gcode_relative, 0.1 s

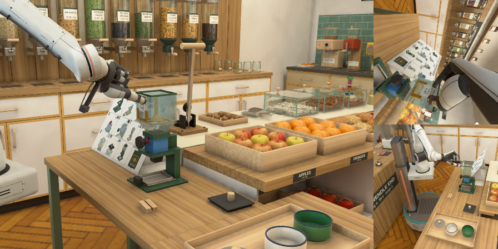R 488 -214 305, 85 -27 -45, 32 95 3, 16, tips 21 38 177, 23 86 179, 10 64 89, -15 61 79, -31 60 72. Base. Camera -452 -1097 515, 79 57 -23, 59 -81 1

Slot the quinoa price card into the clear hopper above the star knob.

G91 G1 X0.3 Y-0.4 Z0.0 A0.0 B0.0 C0.0 S1.2
